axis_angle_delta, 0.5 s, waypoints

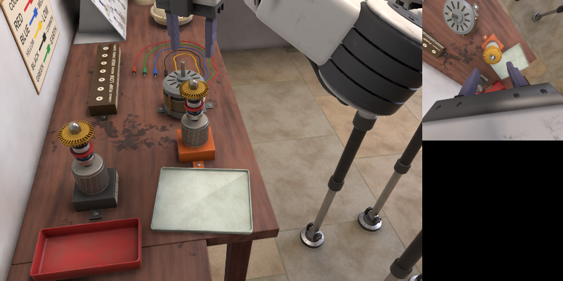R 625 -158 281, 0 0 -100, -76 65 0, 60. Camera 785 413 609, -24 -68 -70, -95 32 1

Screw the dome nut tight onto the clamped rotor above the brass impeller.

position: 0.0 0.0 1.1
